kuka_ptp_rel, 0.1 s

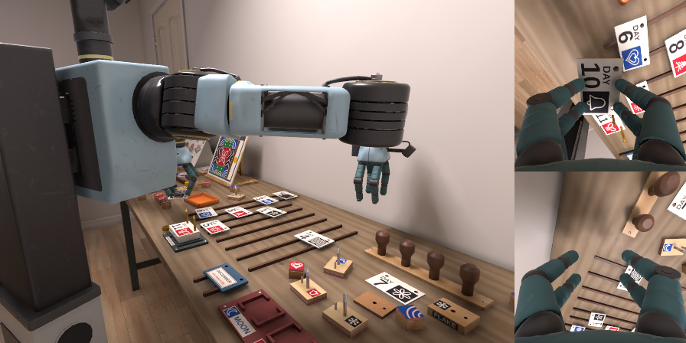R joints 77 71 -76 90 -94 92 20, 485 -418 126, 0 0 -100, -100 3 0, 55, tips 19 -36 131, 19 36 131, -19 36 131, -19 -36 131. L joints 89 44 -95 135 -95 87 40, 312 102 109, 1 1 -100, 63 -78 -1, 38, tips 19 27 131, 19 -27 131, -19 -27 131, -19 27 131. Torso joints 718. Base. Camera -281 -607 357, 80 56 -22, 57 -82 -4

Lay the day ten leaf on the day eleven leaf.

R: GRIP(55.7)
L: PTP_REL {A1 -0.38, A2 -4.28, A3 0.32, A4 -2.04, A5 -0.03, A6 0.30, A7 6.04}
L: GRIP(22.7)
